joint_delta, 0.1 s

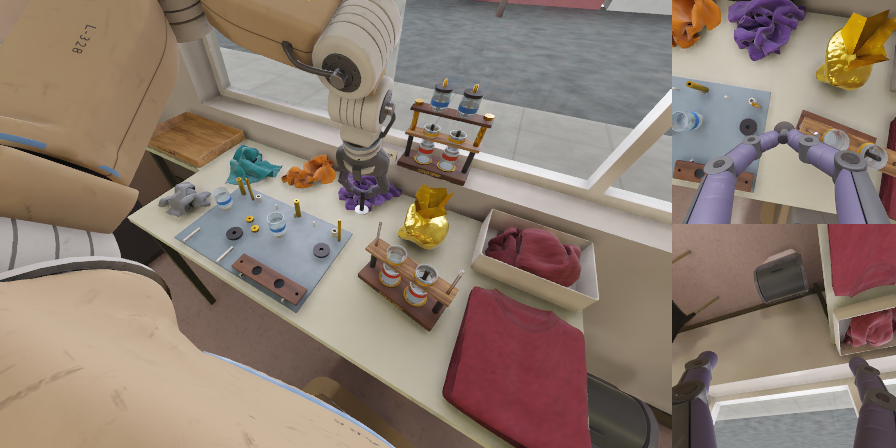R joints -26 133 37 103 -67 16 61, 460 -431 370, 40 -10 -91, 26 97 0, 126, tips 0 -74 146, 0 74 147. L joints 126 25 -118 110 -71 4 -82, 457 240 271, 33 10 -94, 29 -96 0, 4, tips 0 10 145, 0 -11 146. Torso joints 438. Base. Head 36 48. Camera 91 45 627, 54 39 -74, 59 -81 0

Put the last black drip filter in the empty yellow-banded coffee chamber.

R502501500497499503498500t500500500i500500500 L524418511457514555516496t500486494i500521490 T498 B500500500 E500500
